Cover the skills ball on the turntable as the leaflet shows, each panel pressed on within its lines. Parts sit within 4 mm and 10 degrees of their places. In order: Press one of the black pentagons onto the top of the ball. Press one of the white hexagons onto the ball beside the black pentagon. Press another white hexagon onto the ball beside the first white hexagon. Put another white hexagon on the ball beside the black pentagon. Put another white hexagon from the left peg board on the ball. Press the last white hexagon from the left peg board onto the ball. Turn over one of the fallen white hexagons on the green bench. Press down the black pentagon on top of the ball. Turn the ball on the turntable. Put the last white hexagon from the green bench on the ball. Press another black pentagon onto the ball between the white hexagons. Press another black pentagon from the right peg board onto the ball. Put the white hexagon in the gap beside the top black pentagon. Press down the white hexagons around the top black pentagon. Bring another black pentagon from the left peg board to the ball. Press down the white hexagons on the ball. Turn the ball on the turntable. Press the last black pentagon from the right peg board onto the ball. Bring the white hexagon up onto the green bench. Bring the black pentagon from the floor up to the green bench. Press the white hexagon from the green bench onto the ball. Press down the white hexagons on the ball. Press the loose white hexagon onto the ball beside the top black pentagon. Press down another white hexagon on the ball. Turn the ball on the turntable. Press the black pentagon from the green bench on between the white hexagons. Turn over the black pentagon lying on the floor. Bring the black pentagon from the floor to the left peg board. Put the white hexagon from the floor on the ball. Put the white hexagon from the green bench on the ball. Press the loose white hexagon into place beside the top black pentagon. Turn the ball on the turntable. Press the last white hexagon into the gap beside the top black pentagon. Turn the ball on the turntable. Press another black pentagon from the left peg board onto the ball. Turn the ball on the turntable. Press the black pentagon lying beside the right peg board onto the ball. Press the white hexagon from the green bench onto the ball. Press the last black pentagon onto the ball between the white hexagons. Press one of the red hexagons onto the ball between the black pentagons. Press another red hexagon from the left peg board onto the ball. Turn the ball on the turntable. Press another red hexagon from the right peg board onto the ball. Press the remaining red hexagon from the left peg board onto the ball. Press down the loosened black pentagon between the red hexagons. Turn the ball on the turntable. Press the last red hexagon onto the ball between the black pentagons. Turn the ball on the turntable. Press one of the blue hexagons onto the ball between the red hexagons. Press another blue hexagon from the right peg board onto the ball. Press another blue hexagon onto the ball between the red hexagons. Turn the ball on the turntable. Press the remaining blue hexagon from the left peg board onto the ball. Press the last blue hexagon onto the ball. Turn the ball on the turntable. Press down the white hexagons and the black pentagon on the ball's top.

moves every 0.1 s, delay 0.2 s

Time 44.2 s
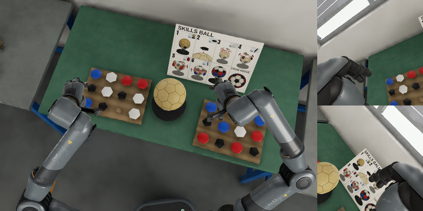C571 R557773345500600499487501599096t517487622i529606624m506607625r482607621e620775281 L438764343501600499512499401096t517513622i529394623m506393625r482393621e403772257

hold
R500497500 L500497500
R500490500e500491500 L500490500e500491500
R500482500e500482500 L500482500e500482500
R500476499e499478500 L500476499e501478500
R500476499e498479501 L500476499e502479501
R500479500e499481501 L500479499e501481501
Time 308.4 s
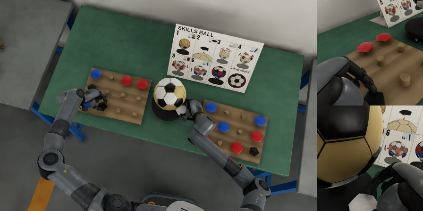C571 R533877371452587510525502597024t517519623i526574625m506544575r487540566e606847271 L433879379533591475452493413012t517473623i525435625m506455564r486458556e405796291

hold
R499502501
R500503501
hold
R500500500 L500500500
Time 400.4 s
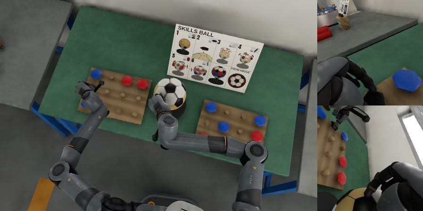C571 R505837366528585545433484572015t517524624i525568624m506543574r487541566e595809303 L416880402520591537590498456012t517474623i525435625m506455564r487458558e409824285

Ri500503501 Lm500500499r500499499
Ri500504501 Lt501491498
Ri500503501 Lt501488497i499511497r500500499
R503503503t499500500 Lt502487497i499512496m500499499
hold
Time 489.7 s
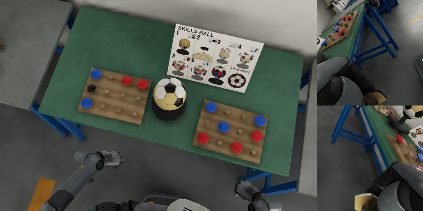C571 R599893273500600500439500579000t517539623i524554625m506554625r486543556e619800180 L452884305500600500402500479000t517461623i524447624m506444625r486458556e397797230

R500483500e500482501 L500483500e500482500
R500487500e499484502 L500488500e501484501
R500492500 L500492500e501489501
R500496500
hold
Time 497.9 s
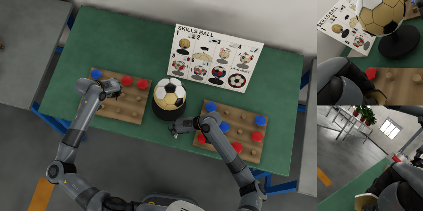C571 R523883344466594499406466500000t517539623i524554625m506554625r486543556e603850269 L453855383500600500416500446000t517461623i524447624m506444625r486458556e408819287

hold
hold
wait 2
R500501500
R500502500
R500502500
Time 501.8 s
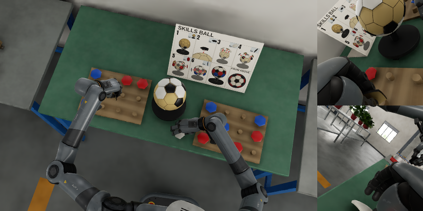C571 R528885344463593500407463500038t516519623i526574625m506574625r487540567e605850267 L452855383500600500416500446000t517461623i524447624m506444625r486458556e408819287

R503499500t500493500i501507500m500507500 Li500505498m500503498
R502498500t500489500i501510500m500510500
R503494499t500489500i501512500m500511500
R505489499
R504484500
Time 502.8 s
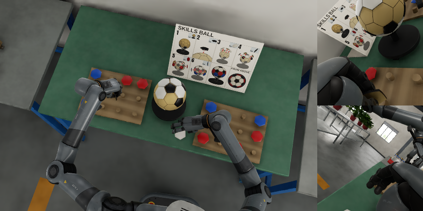C571 R531873344463593500407463499068t517504624i527589625m506589625r487540567e608848268 L452855383500600500416500446000t517461623i524446624m506445624r486458556e408819287

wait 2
Rt500499500i500501500m500500499
Rt500496500i501505500m500488497
Rt500490500i501511500m500469483
Rt500486499i501511500m500461465
Rt500487498i501511498m500468459
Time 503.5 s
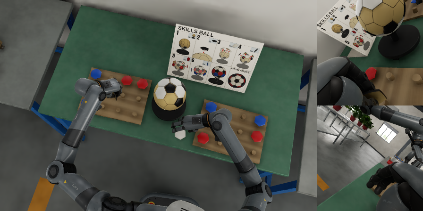C571 R531871344463593499407463499069t517503624i528591625m506586624r487540567e608847269 L452855383500600500416500446000t517461623i524446624m506445624r486458556e408819287

Rm500485471
Ri500503499
Rm500498494
Rm500500495
hold
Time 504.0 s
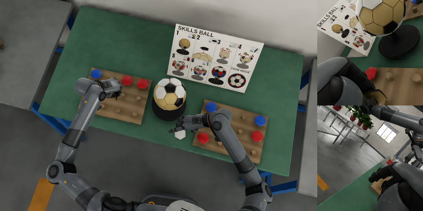C571 R531871344463593499407463499071t517488622i529605623m506544580r487540567e608847269 L452855383500600500416500446000t517461623i524446624m506445624r486458556e408819287

hold
hold
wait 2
Re506495503
R500499500e517484507
Re523474510
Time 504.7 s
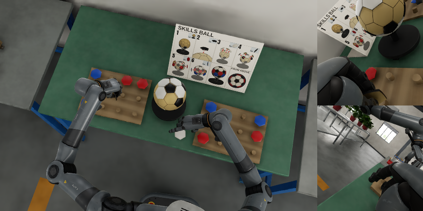C571 R531871344463593499407463499071t517487622i529605624m506544575r487540567e608847269 L452855383500600500416500446000t517461623i524446624m506445624r486458556e408819287

Re523470511
R500500500e521469512 Lt501490497m500502500
Re518469512
Re514473510
hold
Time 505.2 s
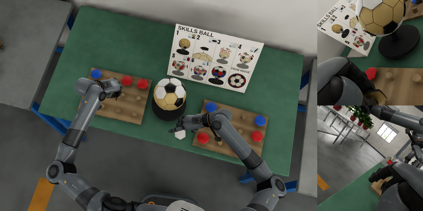C571 R531871344463593499407463499071t517487622i529605624m506544575r487540567e619834274 L453855383500600500416500446000t517461622i524446624m506445624r486458556e408819287

hold
hold
hold
hold
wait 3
Lt501491497m500504498
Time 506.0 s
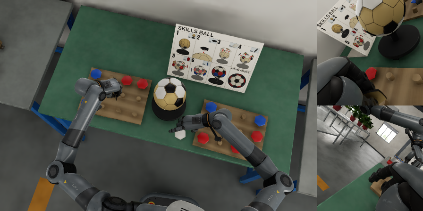C571 R531871344463593499407463500071t517487622i529605624m506544575r487540567e623827276 L452855383500600500416500446000t517460623i524446624m506444625r486458556e408819287

hold
hold
hold
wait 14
R501498500499502500500t500510502i499492502
R502497501498504500500t500515502i499487501
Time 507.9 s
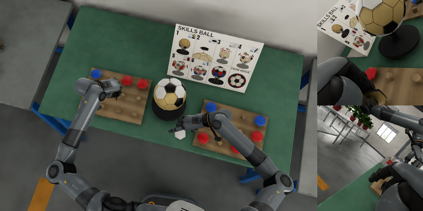C571 R531871344463593499407463500071t517487622i529605624m506544575r487540567e623827276 L452855383500600500416500446000t517460623i524446624m506444625r486458556e408819287

R503498501496507499500t500517502i498485501
R503499501493510499500t500513500i499489500e507493497
R504500502491514499500t500511500i499489500
R504501503490517498500t500513500i499488500
R505503503489519498500t500507500i499489500
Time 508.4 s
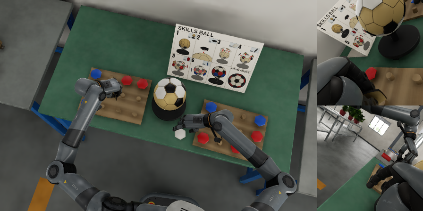C571 R532870345464593496408465515044t517506624i527588625m506544575r487540567e625826275 L452855383500600500416500446000t517460623i524446624m506444625r486458556e408819287

R505504503488520498500i499495500
R506506504488521498500t500501500i500496500
R506507505488522498500
R505509504488522498500t500502500
R504510503487522498500t500501500i500498500
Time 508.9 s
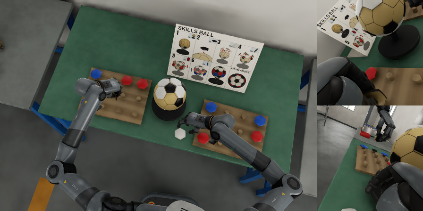C571 R535872346465593489420476555029t517515624i526576625m506544575r487540567e629822273 L452855383500600500416500446000t517460623i524446624m506444625r486458556e408819287

R503510502487521498500t500507499i499492499m500500499r500500499
R502510502488521498500t500501500i500498500m500500501r500499500
R501510502489520498500t500501500i500502500m500500501r500499500
R500509501490517498500m500500501r500500501
R499507500492514498500
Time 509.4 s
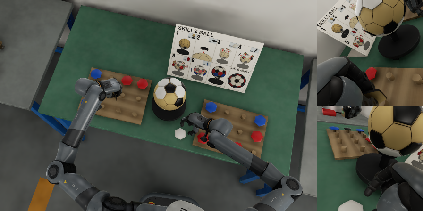C571 R537878348462591481448496585022t517519623i526571625m506544575r487540566e629823271 L452855383500600500416500446000t517460623i524446624m506444625r486458556e408819287

R499507499493512499500
R498506499495508499500
R497505499497505499500
hold
hold
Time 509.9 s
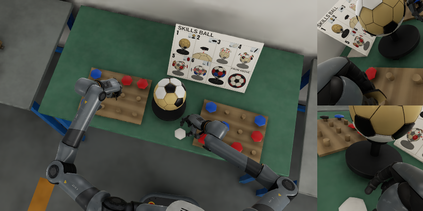C571 R536881348460589477468509594025t517518624i526575625m506544575r487540567e627828270 L452855383500600500416500446000t517460623i524446624m506444625r486458556e408819287

hold
R496502498501500500500
R493504496503500499500
R492505495503500499500
R493504495502500499500
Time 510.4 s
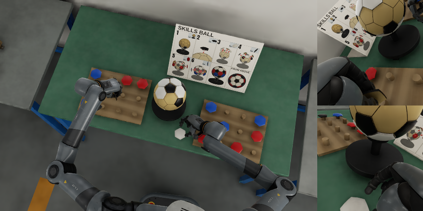C571 R535883347460589478469509595025t517518624i526575625m506544575r487540567e626830270 L453855383500600500416500446000t517460623i524446624m506444625r486458556e408819287

R493504496502500499500
R494505497502499499500
R497506498
R500506499
hold
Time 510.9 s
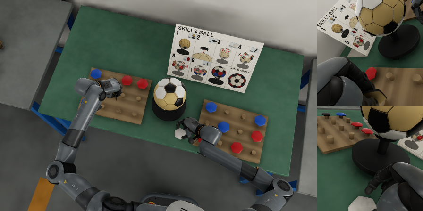C571 R531885345462591482469506595025t517518624i526575625m506544575r487540567e624833269 L452855383500600500416500446000t517460623i524446624m506444625r486458556e408819287

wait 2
R500500500
R500501500
R500502500
R500502500
R500502500
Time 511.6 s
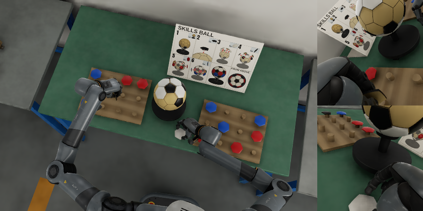C571 R531887345462591482469506595025t517518624i526575625m506544575r487540567e624834269 L452855383500600500416500446000t517460623i524446624m506444625r486458556e408819287

hold
R500501500
R500502500
R500502500
R500502500
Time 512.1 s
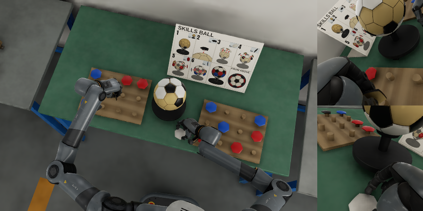C571 R531888345462591482469506595025t517518624i526575625m506544575r487540567e623834269 L452855383500600500416500446000t517460623i524446624m506444625r486458556e408819287

R500502500
R500500500
hold
hold
Rt500501500
Rt499501500
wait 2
R500501500
R500503500t500503500i500498500
Rr500500499 Lt502490497
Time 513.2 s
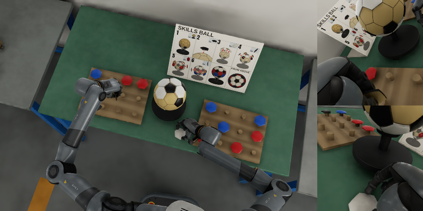C571 R531888345462591482469506595025t517518624i526575625m506544575r487540567e623834269 L452855383500600500416500446000t517460623i524446624m506444625r486458556e408819287

Rt500510498i499491498m500500498r500500498
Rt501517496i499484496m500500497r500500497
Rt501520496i498482496r500500497
Rm500500497r500500497
Ri499484496m500500497r500500497
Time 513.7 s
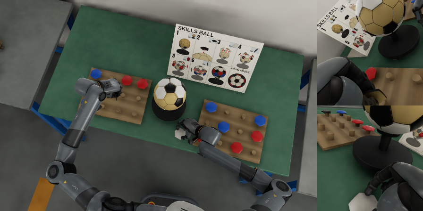C571 R531888345462591482469506595021t517521623i526571624m506544573r487540565e623835269 L452855383500600500416500446000t517460623i524446625m506444625r486458556e408819287

Rm500500497r500500497
Rt502517497i499485496m500500497r500500497
Rt501515497i499487496m500500497r500500497
R500502500t501514497i499487497m500500497
R500500499t501513497i499488497m500500497r500501498
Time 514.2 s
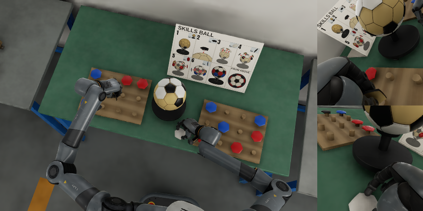C571 R531888345462591482469506595020t517521624i526571625m506544569r487540560e623835269 L452855383500600500416500446000t517460623i524446625m506444625r486458556e408819287

R500499499i499489497m500500497r500501498
R501498499m500500497
R501497499t501508499i499493499m500501498r500501499
R500496499t502505499i500495499
Rr500501500
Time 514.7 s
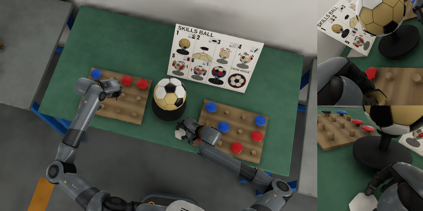C571 R531888345462591482469506595020t516522623i526572625m506544564r487541557e624834268 L452855383500600500416500446000t517460623i524446625m506444625r486458556e408819287

Rm500500501
Rt501505499
Rt501506499i500494499
R501499499t501507499
R502495496i500493499m500500499
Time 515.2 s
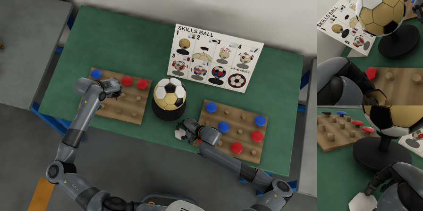C571 R531887344462591482469506595020t517521623i526572625m506545564r487542557e624834268 L452855383500600500416500446000t517460623i524446625m506444625r486458556e408819287

R504490491
R505486486
R506484483
R504486488
R502490496r500501499
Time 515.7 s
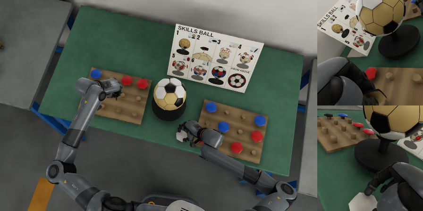C571 R533882340462591482469506595020t517522623i526572625m506545563r487542557e627832266 L452855383500600500416500446000t517460623i524446625m506444625r486458556e408819287

R500490500t501506499i500494498
R499487501
R499484501500498500500t501505499i500495499m500500501r500500501
R498481501501497499500t501506499i500494499
R497477502502496498500t501507499i500493499
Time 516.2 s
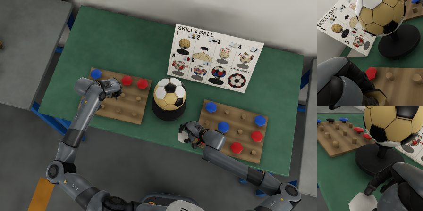C571 R534875338462591482468506595020t517521623i526572625m506545563r486543556e630829264 L452855383500600500416500446000t517460623i524446625m506444625r486458556e408819287

R497474503502494498500m500500499r500500499
R496472504503491497500
R495470505504488496500
R494469506504487496500
R493469507504487496500
